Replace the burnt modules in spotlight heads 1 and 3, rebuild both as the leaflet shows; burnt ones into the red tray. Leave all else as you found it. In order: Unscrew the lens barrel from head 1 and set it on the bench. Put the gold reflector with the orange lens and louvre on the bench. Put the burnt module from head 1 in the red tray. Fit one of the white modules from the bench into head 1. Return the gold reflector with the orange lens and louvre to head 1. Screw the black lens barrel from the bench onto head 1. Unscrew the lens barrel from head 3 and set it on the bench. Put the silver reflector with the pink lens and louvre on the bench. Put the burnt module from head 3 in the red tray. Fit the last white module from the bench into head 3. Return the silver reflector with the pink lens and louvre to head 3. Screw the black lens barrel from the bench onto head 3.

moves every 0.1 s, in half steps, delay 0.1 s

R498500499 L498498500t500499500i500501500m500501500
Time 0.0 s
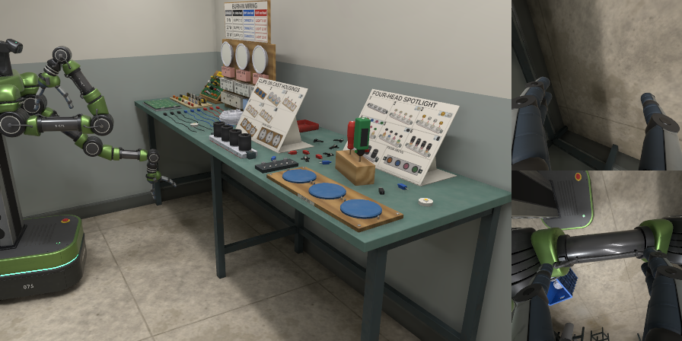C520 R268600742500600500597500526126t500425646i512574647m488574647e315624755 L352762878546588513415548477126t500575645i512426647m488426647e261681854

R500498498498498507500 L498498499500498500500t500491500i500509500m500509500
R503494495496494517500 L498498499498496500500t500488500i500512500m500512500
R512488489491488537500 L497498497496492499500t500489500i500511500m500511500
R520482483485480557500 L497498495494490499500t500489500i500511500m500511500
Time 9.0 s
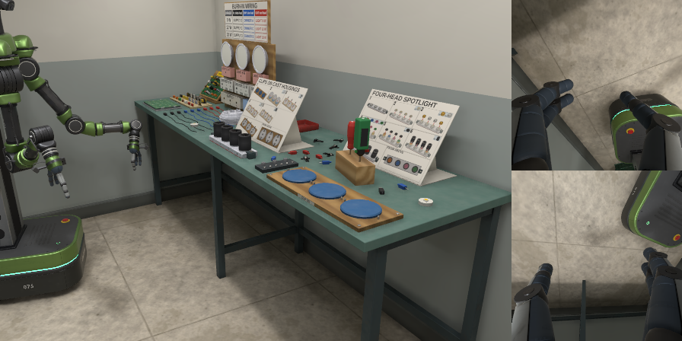C520 R289675680501599514433490574126t500425646i512574647m488574647e220662734 L312720880499600500501500400067t500543645i512459646m488459646e237650858

R500444500e500444500 L498442500e500444500
R500444500e500444500 L498444500e500444500
R500446500e500444500 L498444500e500444500
R498444499e500444500 L500442500e500444500
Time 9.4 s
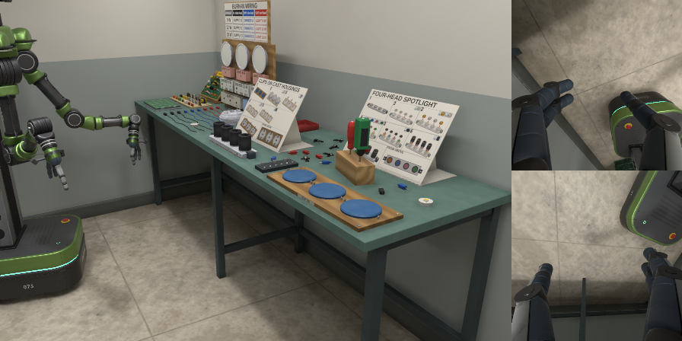C520 R289666681501599514433490574126t500425646i512574647m488574647e220653734 L312711880499600500501500400067t500543645i512459646m488459646e237641858

R498446499e500444500 L500444500e502444500
R498444499e500444500 L500442500e502444500
R498444500e500444500 L498444499e500444500
R498442500e500444500 L498442499e500444500
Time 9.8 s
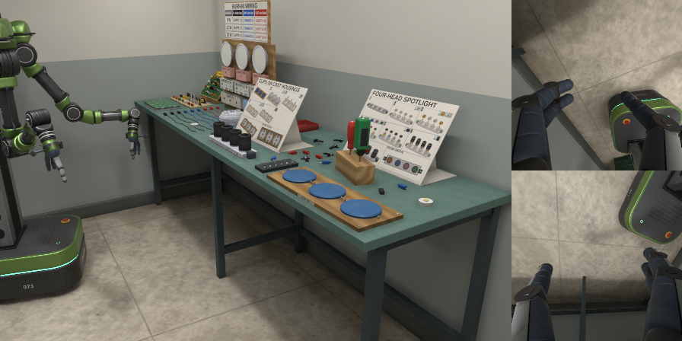C520 R289657680501599514433490574126t500425646i512574647m488574647e220644734 L313702880499600500501500400067t500543645i512459646m488459646e237632858

R498444500e500444500 L498444499e500444500
R498448500e498444500 L500448500e502442501
R498456500e495444503 L500456500e505442503
R498466500e495454503 L500466500e505452503
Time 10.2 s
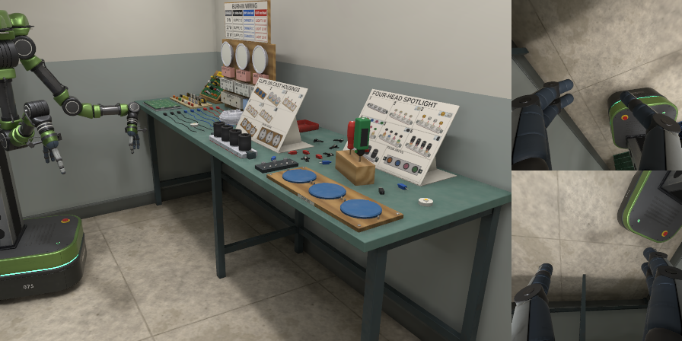C520 R289649681501599514433490574126t500425646i512574647m488574647e220636734 L312693880499600500501500400067t500543645i512459646m488459646e237623858

R498476500e497468503 L498476500e502468501
hold
hold
hold
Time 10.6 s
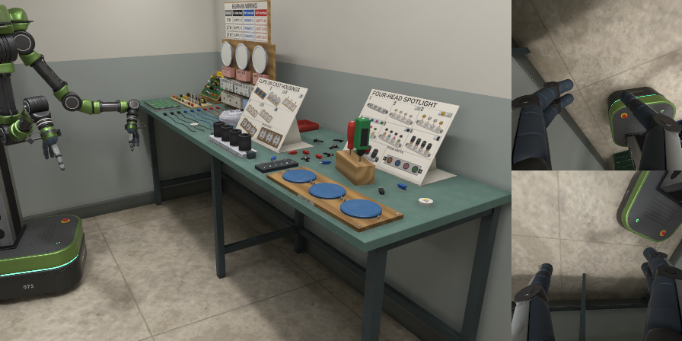C520 R289645681500599514433490574126t500425646i512574647m488574647e219629735 L312690880499600500501500400067t500543645i512459646m488459646e238617859

hold
R500496498 L498494499
R500490498e501492498 L498490499e500490500
R500482498e501482498 L500480500e502482500
R498470500e500470500 L500470500e502470501
R498462500e500462500 L500460500e502460501
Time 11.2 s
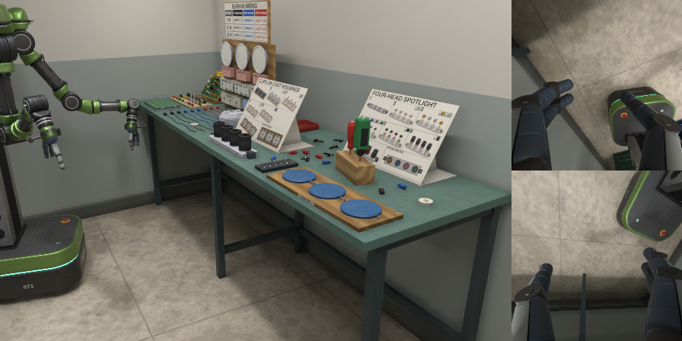C520 R289644680501599514433490574126t500425646i512574647m488574647e219628734 L312689880499600500501500400067t500543645i512459646m488459646e237616859

R498452500e500454500 L498452500e500452500
R498442500e503448497 L498442500e500448500
R498432499e507446494 L498432500e498446500
R498432499e507446494 L498432499e500446500
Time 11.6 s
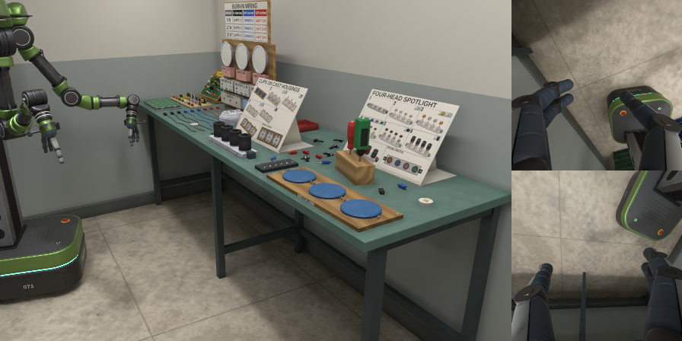C520 R289638681501599514433490574126t500425646i512574647m488574647e219622734 L313683880499600500501500400067t500543645i512459646m488459646e237610859

R498438499e503446497 L498438499e500444500
R498444500e502444500 L498444499e502444500
R498446500e500444500 L500444500e502442501
R498444500e500444500 L500442500e502444501
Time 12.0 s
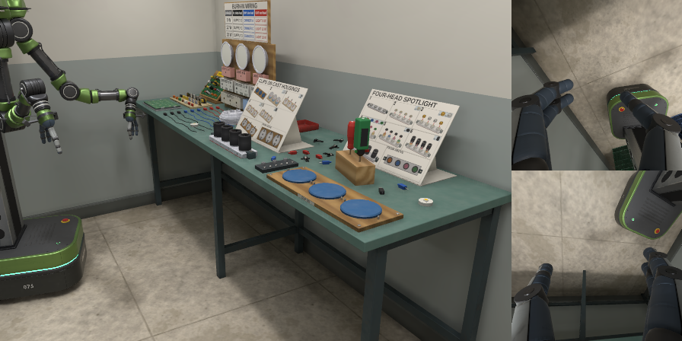C520 R289627680501599514433490574126t500425646i512574647m488574647e220613734 L312672880499600500501500400067t500543645i512459646m488459646e237601858

R498446500e500444500 L500444500e502444501
R498444500e501444498 L498444500e500444500
R498444500e500444500 L498444499e500444500
R498442499e501444498 L498442500e500444500
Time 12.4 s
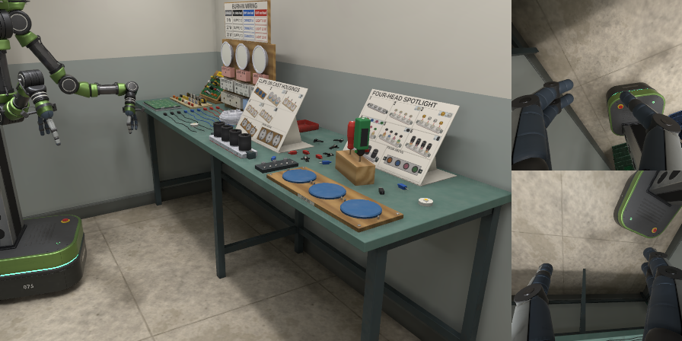C520 R289618681501599514433490574126t500425646i512574647m488574647e220604734 L313663880499600500501500400067t500543645i512459646m488459646e237592858

R498442499e501444498 L498442499e500444500
R498444499e502444500 L498444500e502444501
R498446500e500444500 L498446500e502444501
R498446500e500444500 L498446500e502444501
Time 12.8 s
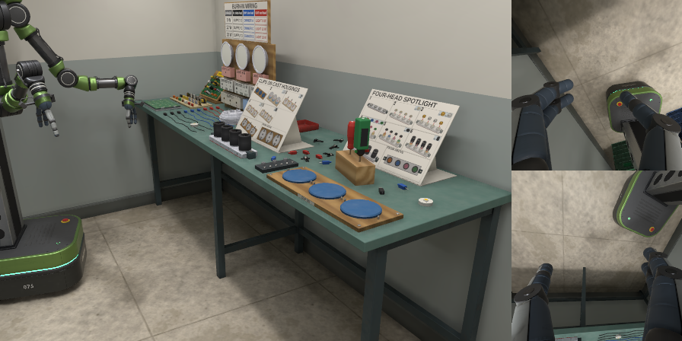C520 R289609680501599514433490574126t500425646i512574647m488574647e220595734 L312654880499600500501500400067t500543645i512459646m488459646e237583858

R498444500e501444498 L498442500e502444500
R498444500e501444498 L498442499e502444500
R500444498e502444500 L498444499e502444500
R498444499e501444498 L498444499e502442500
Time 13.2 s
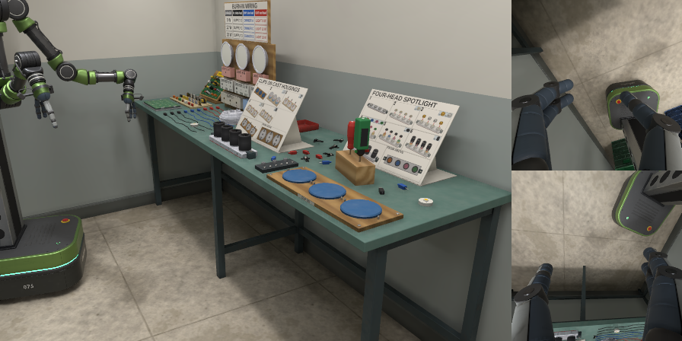C520 R289601681500599514433490574126t500425646i512574647m488574647e220587734 L312645880499600500501500400067t500543645i512459646m488459646e237574858

R498442499e501444498 L500442500e502442501
R498444500e500444500 L500442500e502442501
R498444500e500444500 L500442500e502442501
R498444500e500444500 L498444499e502444500
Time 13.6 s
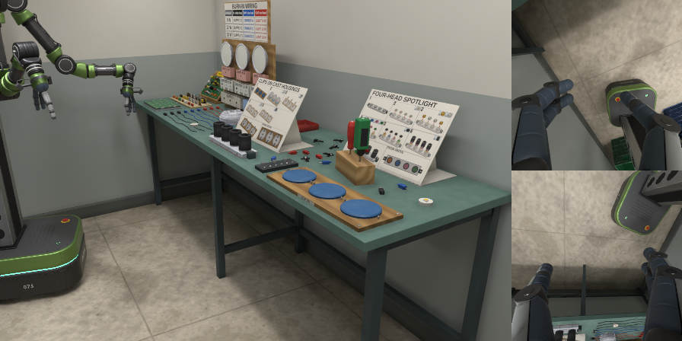C520 R289592680501599514433490574126t500425646i512574647m488574647e220578734 L313636880499600500501500400067t500543645i512459646m488459646e237565858

R498444500e502444500 L498444500e500444500
R498442499e501446498 L498442500e500444500
R498444499e502446500 L498444500e502444501
R498446499e500446500 L498446500e502444501
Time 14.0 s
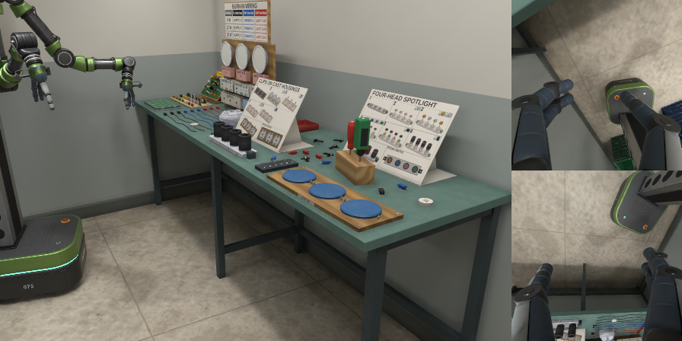C520 R289583681500599514433490574126t500425646i512574647m488574647e220569734 L313627880499600500501500400067t500543645i512459646m488459646e237557858

R498446500e500446500 L498446499e502444501
R498446500e500444500 L498444499e502444500
R498446500e500444500 L498444499e502442500
R498450499e498444500 L498448499e502442501
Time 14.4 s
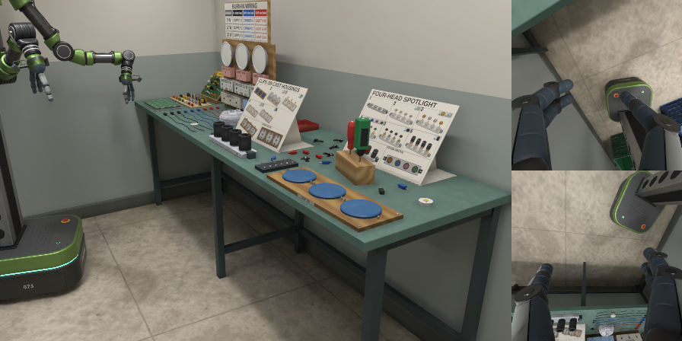C520 R289574681501599514433490574126t500425646i512574647m488574647e220560734 L313619880499600500501500400067t500543645i512459646m488459646e237548858

R498456499e495444503 L498456500e505442503
R498466499e497456503 L498466500e505454503
R498476500e498470500 L498476500e502468501
hold
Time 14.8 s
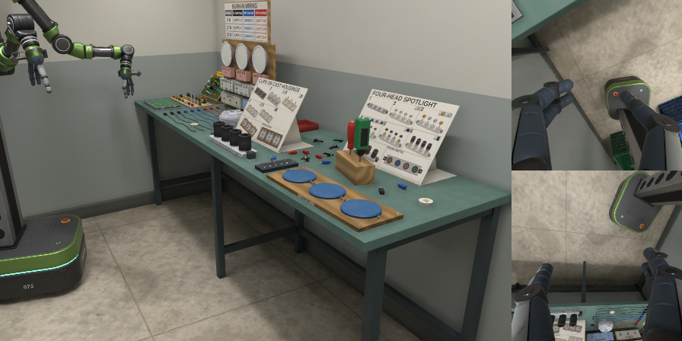C520 R289567680500599514433490574126t500425646i512574647m488574647e219551735 L313612880499600500501500400067t500543645i512459646m488459646e237539859

hold
hold
hold
B501499500
B502496501
